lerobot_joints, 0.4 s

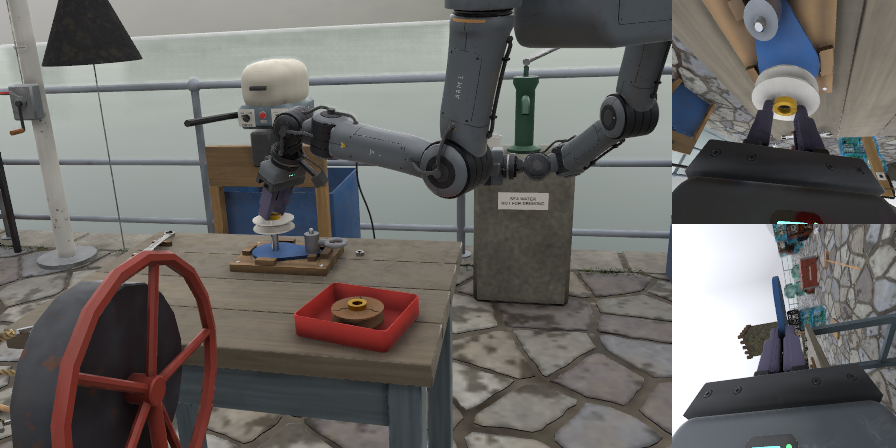R joints 10 8 24 53 -65 14 -111, 566 -238 106, 80 60 0, 0 0 -100, 8. L joints 6 -2 12 97 13 -76 -14, 539 353 117, 43 9 -90, -21 98 0, 31. Torso joints 613. Base. Camera -643 1015 507, 78 -55 -30, -59 -81 -6
{"right_j1.pos": 10.0, "right_j2.pos": 7.8, "right_j3.pos": 23.9, "right_j4.pos": 52.6, "right_j5.pos": -65.1, "right_j6.pos": 14.1, "right_j7.pos": -111.1, "right_grip.pos": 8, "left_j1.pos": 5.8, "left_j2.pos": -2.0, "left_j3.pos": 11.9, "left_j4.pos": 96.8, "left_j5.pos": 13.0, "left_j6.pos": -75.8, "left_j7.pos": -13.8, "left_grip.pos": 33, "t1.pos": 613.1, "forward.pos": 0.0, "left.pos": 0.0, "turn_left.pos": 0.0}

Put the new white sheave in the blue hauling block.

{"right_j1.pos": 10.2, "right_j2.pos": 7.9, "right_j3.pos": 23.9, "right_j4.pos": 52.3, "right_j5.pos": -65.3, "right_j6.pos": 14.5, "right_j7.pos": -111.4, "right_grip.pos": 0, "left_j1.pos": 5.7, "left_j2.pos": -2.4, "left_j3.pos": 12.5, "left_j4.pos": 95.4, "left_j5.pos": 12.5, "left_j6.pos": -74.1, "left_j7.pos": -13.9, "left_grip.pos": 23, "t1.pos": 613.2, "forward.pos": -0.1, "left.pos": 0.1, "turn_left.pos": 0.0}
